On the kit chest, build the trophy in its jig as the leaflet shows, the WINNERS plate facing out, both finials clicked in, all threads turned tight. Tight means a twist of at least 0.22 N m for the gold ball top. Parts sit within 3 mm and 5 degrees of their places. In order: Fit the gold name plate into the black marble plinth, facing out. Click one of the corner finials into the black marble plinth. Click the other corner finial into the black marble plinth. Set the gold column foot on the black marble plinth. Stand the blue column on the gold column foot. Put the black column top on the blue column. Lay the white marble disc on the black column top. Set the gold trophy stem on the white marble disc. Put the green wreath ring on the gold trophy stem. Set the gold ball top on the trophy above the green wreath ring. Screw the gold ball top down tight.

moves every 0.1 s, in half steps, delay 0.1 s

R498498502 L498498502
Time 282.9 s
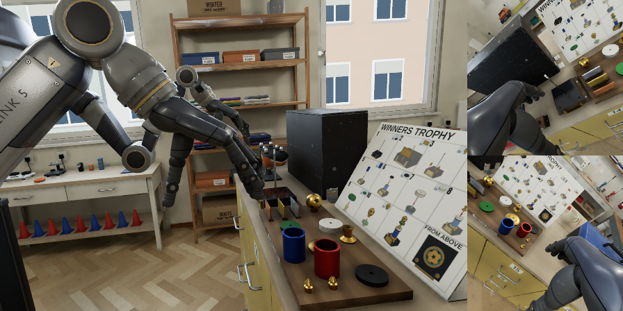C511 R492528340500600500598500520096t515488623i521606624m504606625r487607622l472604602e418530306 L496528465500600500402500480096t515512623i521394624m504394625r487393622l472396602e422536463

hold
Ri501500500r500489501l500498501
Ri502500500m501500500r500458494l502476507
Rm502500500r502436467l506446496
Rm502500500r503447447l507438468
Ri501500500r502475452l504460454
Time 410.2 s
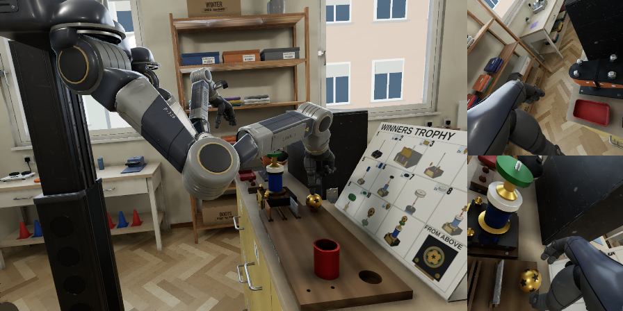C511 R557565438500600500540500592060t515509624i524584625m506585625r490540566l478539560e488527368 L492523553500600500436500423096t515512623i521394624m504394625r487393622l472396602e468537499

R498542498t500504500i500496500m500496500
R498534498t500505500i500495500m500495500
R498520500t500505500i500495500m500495500
Rt500504500i500495500m500495500
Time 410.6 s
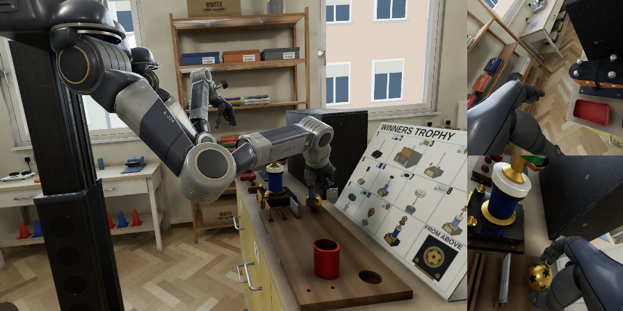C511 R557573438499600500540500592053t515513624i524580625m506581625r490540566l478539560e486529369 L492523553500600500436500423096t515512623i521394624m504394625r487393622l472396602e468537499

Rt500504500i500495500m500495500
Rt500504500i500495500m500495500
Rt500504500i500495500m500495500
Rt500504500i500499500m500495500
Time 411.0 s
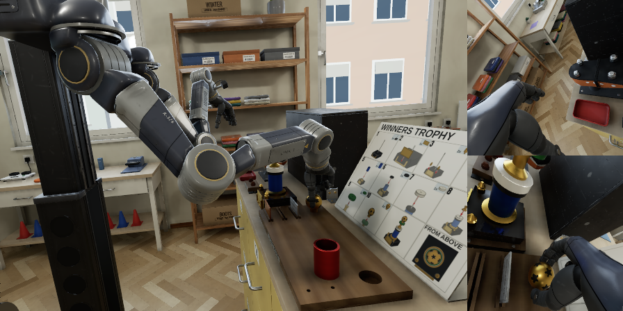C511 R557573438500600500540500592043t515517624i524575625m506575625r490540566l478539560e486529369 L492523553500600500436500423096t515512623i521394624m504394625r487393622l472396602e468537499

Rt500499500m500498500
Rt500507499i499496499m500497499r500500499l500500499
Rt501515497i499492498m500494497r500500497l501500497
Rt501522496i499489498m500491497
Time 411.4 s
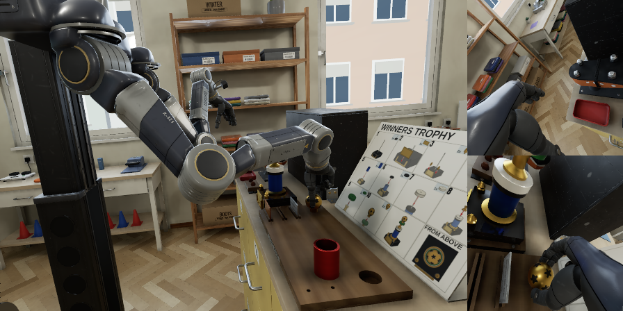C511 R557573438500600500540500592041t515518624i524574625m506573625r490540565l479539559e486529369 L492523553500600500436500423096t515512623i521394624m504394625r487393622l472396602e468537499

R496488498t501520496r500500497
R496474500t501521496m499490498r500500497l501500497
R498456500i499489498
R498440500t502520496r500500497
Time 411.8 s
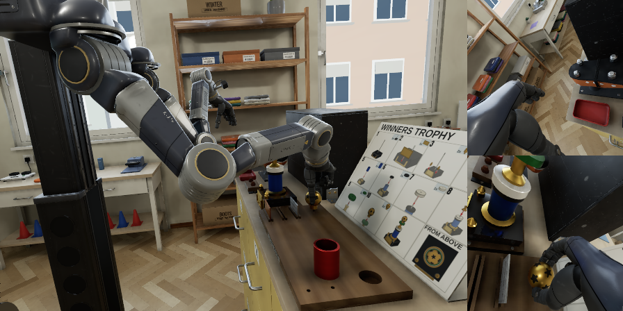C511 R557568438500600500540500592039t515519624i524573625m506573625r491540562l479539555e487528368 L492523553500600500436500424096t515512623i521394624m504394625r487393622l472396602e468537499

R496420502500498500500m500490497r500500497l500500498
R494404506500496500500e533462492
R487398513500488500500r499501497l500501498e538452496
R481400521500480500500
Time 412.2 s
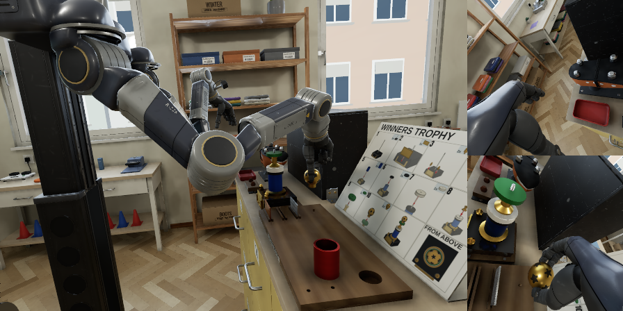C511 R556549439500600500536500593039t515519624i524573625m506572625r491540559l479539553e493521367 L492523553500600500436500424096t515512623i521394624m504394625r487393622l472396602e468537499

R472414532500472500500
R465430540500466502500r500501499l500501499
R465448544500462502500
R465464544500462500500
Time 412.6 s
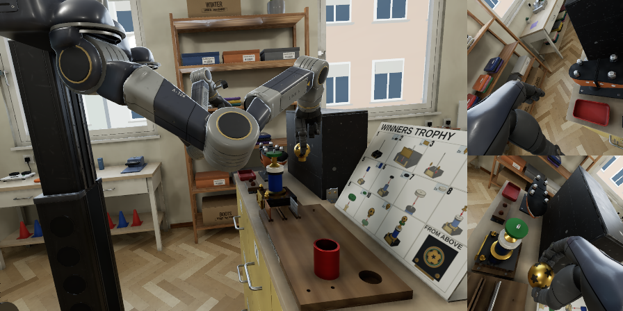C511 R549533448499600500512500599039t515519624i524573625m506572625r490541557l479541552e500512372 L492523553500600500436500423096t515512623i521394624m504394625r487393622l472396602e468537499

R463470542500464500500r500501499l500501499
R463472540500464500500
R465470542500462500500
R465472542500462500500i498489498r499501499
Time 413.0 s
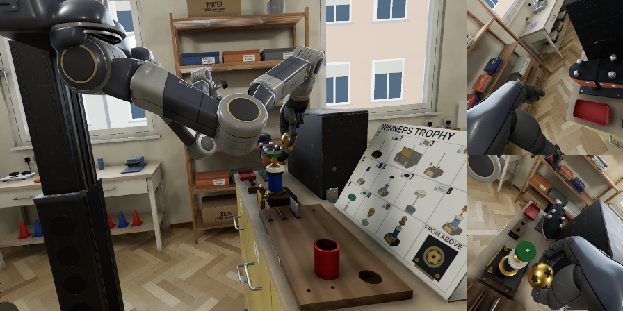C511 R542527457500600499483501599039t515519624i524573625m506572625r490542556l478542551e504507380 L492523553500600500436500423096t515512623i521394624m504394625r487393622l472396602e468537499

R465472542502464500500
R465474540502466502500
R470488532500472502500
R479506523500478500500
